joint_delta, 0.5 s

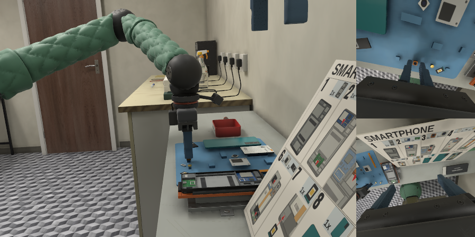R joints 126 48 -106 94 -66 100 -135, 772 -298 1176, 0 0 -100, 0 -100 0, 110. L joints 116 38 -118 115 104 -71 69, 685 110 882, 0 0 -100, -2 -100 0, 20. Torso joints 517. Camera 643 -675 1147, 3 98 -22, 100 -4 -6

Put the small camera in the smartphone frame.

L494500498501493504502500
